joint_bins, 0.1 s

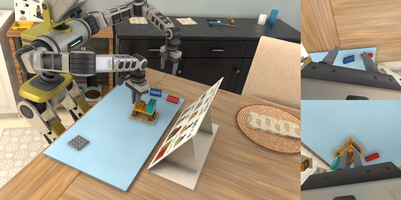R joints 108 14 -114 93 -73 71 10, 431 -21 96, 0 0 -100, -89 46 0, 15. L joints 116 49 -122 89 -73 78 -79, 488 293 131, 0 0 -100, 92 -40 0, 73. Torso joints 327. Base. Camera 796 -969 835, -24 78 -58, 93 35 8

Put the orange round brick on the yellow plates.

128 128 128 128 128 128 128 1 128 128 128 128 128 128 128 169 128 128 128 128
